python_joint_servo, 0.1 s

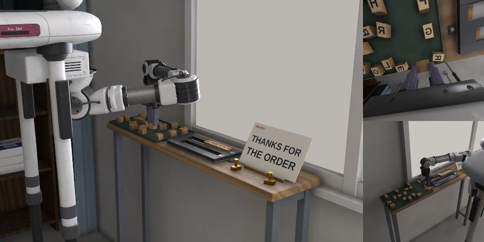R joints 41 96 -83 121 99 -93 81, 627 139 71, 0 0 -100, -1 -100 0, 31. Torso joints 679. Base. Camera -407 -1441 564, 58 77 -25, 80 -60 0
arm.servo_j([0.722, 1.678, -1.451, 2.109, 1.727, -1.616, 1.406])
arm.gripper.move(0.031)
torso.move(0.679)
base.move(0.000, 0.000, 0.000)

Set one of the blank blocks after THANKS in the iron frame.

arm.servo_j([0.819, 1.685, -1.450, 2.094, 1.728, -1.618, 1.583])
arm.gripper.move(0.021)
